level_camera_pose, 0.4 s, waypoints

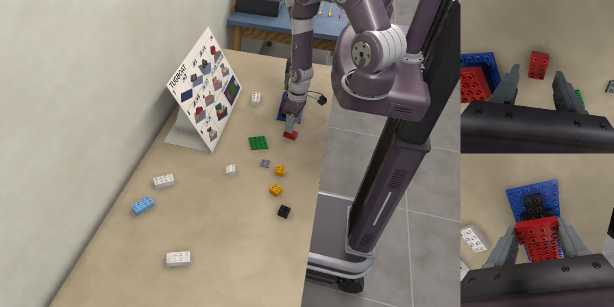R 281 878 1259, 0 100 -1, 97 -1 -25, 62. L 246 897 1049, 0 100 -1, -48 -1 -88, 53. Base. Camera 954, 1 71 71, 100 -2 0
R570720565500600499597499475062 L562724512500600499452499412053 B500500500

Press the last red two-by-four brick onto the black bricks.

R570723565500600499597499475052
